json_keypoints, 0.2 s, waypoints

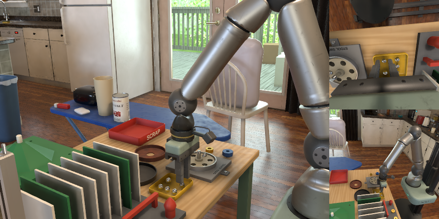R 398 76 41, 1 0 -100, -1 100 0, 24. Base. Camera -58 817 533, 54 -78 -32, -83 -56 -2
{"arm": {"points": [397.3, 75.6, 160.9, 398.3, 53.8, 40.9, 397.9, 97.5, 40.9]}, "base": [0.0, 0.0, 0.000]}

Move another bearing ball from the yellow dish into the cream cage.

{"arm": {"points": [397.6, 75.7, 148.9, 398.0, 53.8, 28.9, 398.2, 97.5, 28.9]}, "base": [0.0, 0.1, 0.000]}
